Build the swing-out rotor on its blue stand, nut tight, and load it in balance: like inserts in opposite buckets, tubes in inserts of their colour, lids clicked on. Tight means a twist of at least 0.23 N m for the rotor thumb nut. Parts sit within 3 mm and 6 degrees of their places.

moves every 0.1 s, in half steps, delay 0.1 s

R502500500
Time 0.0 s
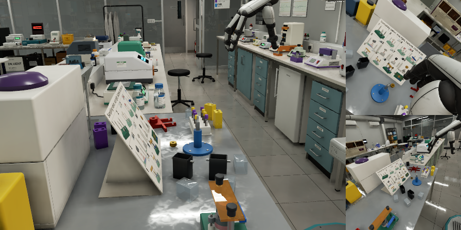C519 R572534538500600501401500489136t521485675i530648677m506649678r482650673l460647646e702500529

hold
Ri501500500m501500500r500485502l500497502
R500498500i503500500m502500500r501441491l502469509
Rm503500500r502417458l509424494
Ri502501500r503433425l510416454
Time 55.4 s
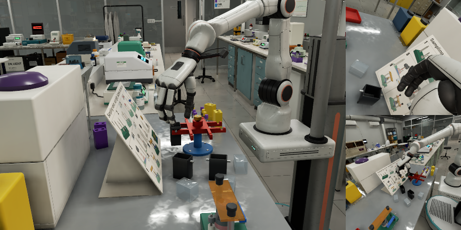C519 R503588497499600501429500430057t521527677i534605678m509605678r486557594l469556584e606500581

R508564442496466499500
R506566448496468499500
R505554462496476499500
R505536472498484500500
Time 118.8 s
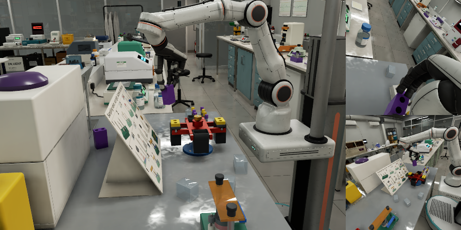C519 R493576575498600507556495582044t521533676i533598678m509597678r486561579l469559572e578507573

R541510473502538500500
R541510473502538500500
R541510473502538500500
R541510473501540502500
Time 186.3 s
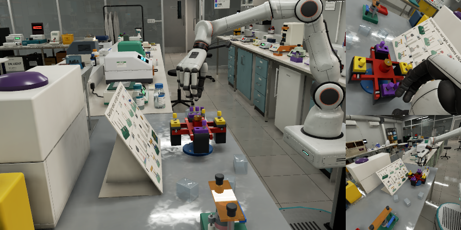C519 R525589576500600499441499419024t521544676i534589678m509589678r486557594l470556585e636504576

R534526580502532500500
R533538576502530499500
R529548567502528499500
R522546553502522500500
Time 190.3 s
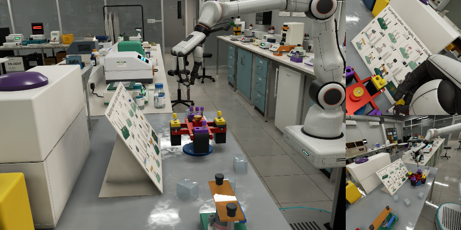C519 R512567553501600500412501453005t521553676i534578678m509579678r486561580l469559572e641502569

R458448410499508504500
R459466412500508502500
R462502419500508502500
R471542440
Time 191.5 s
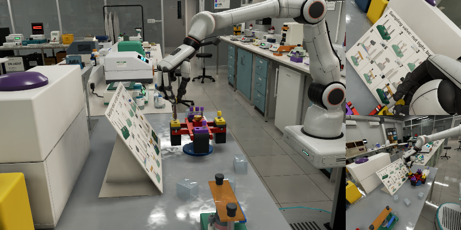C519 R501579530500600500409500458005t521553676i534578678m509579678r486561580l469559572e630505564

R503504503498502501500
R503510503495500503500
R503516503495500503500
R503518503
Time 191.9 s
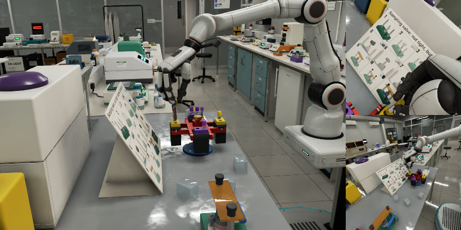C519 R501582530499600498409498459005t521553676i534578678m509579678r486561580l469559572e631505565

R503526503
R501536502
R502544500
R502544500
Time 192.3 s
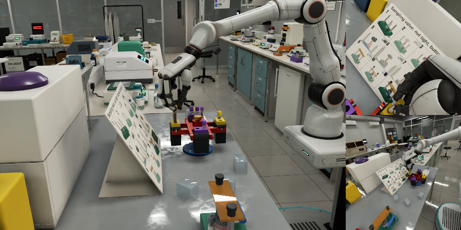C519 R501588530498600498409498459005t521553676i534578678m509579678r486561580l469559572e631505565

R501538502
R501530502
R501516502
hold
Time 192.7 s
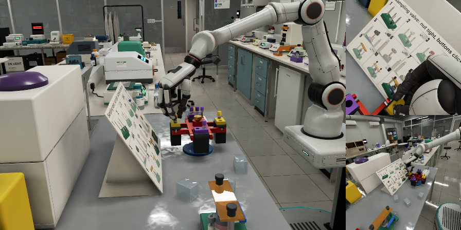C519 R501596531499600497409498459005t521553676i534578678m509579678r486561580l469559572e629506564

hold
hold
Rt500505498i499496498m500498499
R502496500t499500500i500499500m500499500
Rt500499500i500501500m500501500
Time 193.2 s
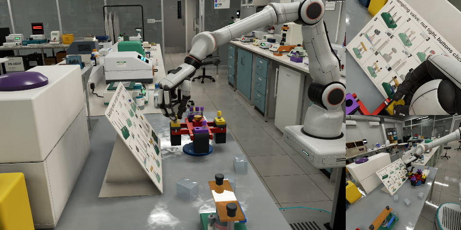C519 R500596531498600498409498459006t521552676i534579678m509579678r486561580l469559572e628506564

Rt500499500i500502500m500502500
Rt500498500i500503500m500503500
Rt500497500i500503500m500503500
Rt500496500i499506500m500505500r500497504l501497503
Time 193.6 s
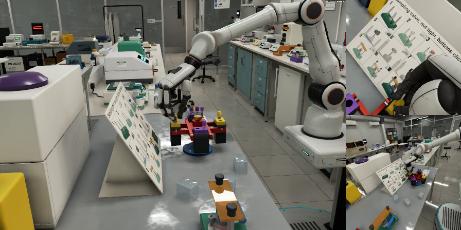C519 R500596531498600498409498459011t521550676i534582678m509582678r486561580l469559572e629506564

Rr500496505l501496505
R504494501t500499500i500503500r500498508l501498508
R504476501t500497500i500503500m500504500r500499506l500499506
R503454503l501499504
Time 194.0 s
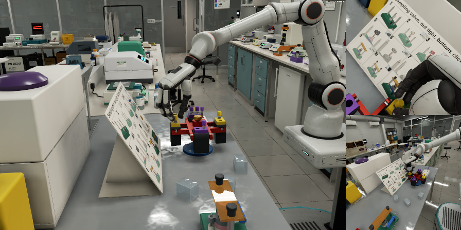C519 R501595531499600498409498459019t521547676i534587678m509586678r486558587l470556579e629506564

R503428511500498500500r500500503l500500502
R507420524500494500500r500500503l501500503
R516444553500490500500r500500503
R523480582500486498500r500500503
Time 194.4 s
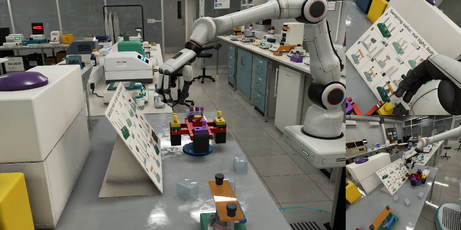C519 R502581534498600498410497456024t521544676i533589678m509590678r486557591l470555583e632505565

R526512595500484498500l500500501
R526526597500484498500
R526532595500484498500
R528532595500484498500
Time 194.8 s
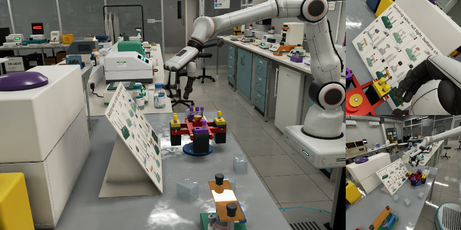C519 R508585556499600498417498445024t521544676i533589678m509590678r486557594l470555585e635504571

R528534595502484499500
R526532595502484499500
R526534595502484499500
R526532595500484498500
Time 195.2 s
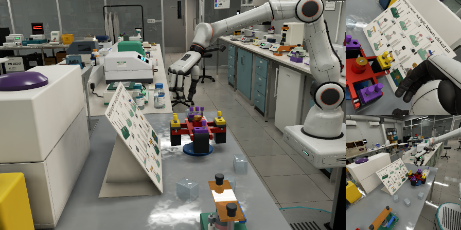C519 R513591574498600499423498436024t521544676i533589678m509590678r486557594l470555585e634504575

R527532593500484498500
R527532593502486499500
R525532591503486497500
R525530584503486497500
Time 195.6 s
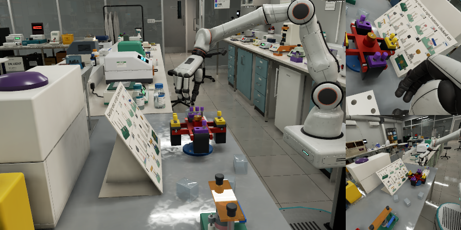C519 R518598594498600499431498427024t521544676i533589678m509590678r486557594l470555585e630506581

R519524566502488499500
R516516545502492499500
R509508523
hold
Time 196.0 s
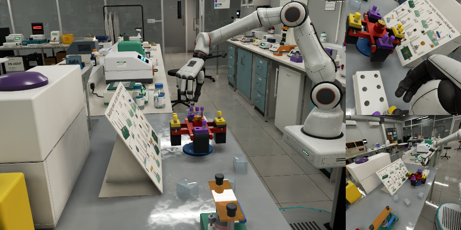C519 R522603607499600500437499422024t521544676i533589678m509590678r486557594l470555585e626509588

R502498499500500498500
R500498498
hold
hold
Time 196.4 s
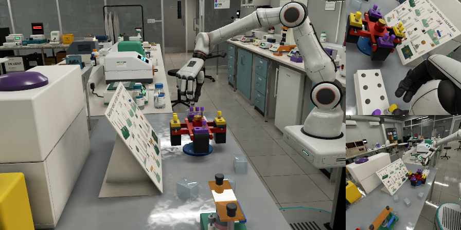C519 R522603607500600500437500422024t521544676i533589678m509590678r486557594l470555585e625509588

hold
R504516501t501504500i500494500m500495500
R504532501
R504538499t500504500i500494499m500495500
R502532499t500504500i500494499m500495500
